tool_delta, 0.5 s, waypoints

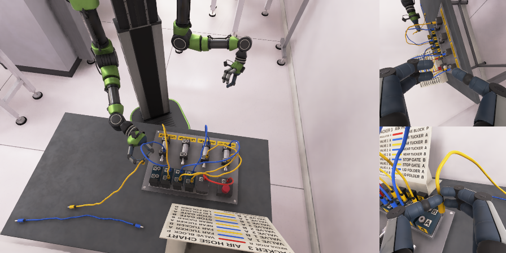R -192 913 349, 28 14 -95, -96 -2 -28, 0, tips 0 -9 126, 12 5 132, -12 8 130. L 220 891 792, -53 38 -76, 40 90 17, 31, tips 0 24 129, 12 -24 130, -12 -24 130. Base. Camera 1073, 2 86 51, 100 -2 0

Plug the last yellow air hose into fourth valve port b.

R494455558504510497500t500511492i500488491m500490493 L500500500500500500501t500500500i500500500m500500500 B500500500
